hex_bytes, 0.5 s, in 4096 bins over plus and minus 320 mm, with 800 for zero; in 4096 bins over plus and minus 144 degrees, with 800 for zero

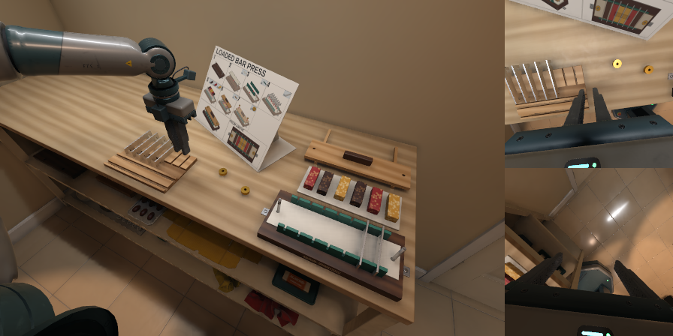R 578 436 139, 0 100 0, 22 0 -98, 128. L -212 451 523, 0 100 -1, 89 -1 -46, 20. Base. Camera 562, 0 72 70, 100 0 0

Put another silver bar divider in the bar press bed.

7FE7FF7FF80080080000082460A8DD800800800D87800800800
